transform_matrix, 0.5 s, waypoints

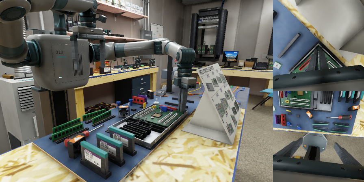R 361 -29 255, 0 0 -100, 0 -100 0, 128. L 688 262 40, 0 0 -100, 83 -56 0, 7. Camera 993 -475 325, -61 75 -24, 78 63 0
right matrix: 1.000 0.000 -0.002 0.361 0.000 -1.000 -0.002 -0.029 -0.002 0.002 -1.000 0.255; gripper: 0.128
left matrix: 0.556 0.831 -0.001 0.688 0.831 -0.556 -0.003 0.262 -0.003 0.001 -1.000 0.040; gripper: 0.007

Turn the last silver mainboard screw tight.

right matrix: 1.000 0.001 -0.003 0.361 0.001 -1.000 -0.002 -0.029 -0.003 0.002 -1.000 0.255
left matrix: 0.664 0.748 0.000 0.688 0.748 -0.664 -0.002 0.263 -0.001 0.001 -1.000 0.041; gripper: 0.000
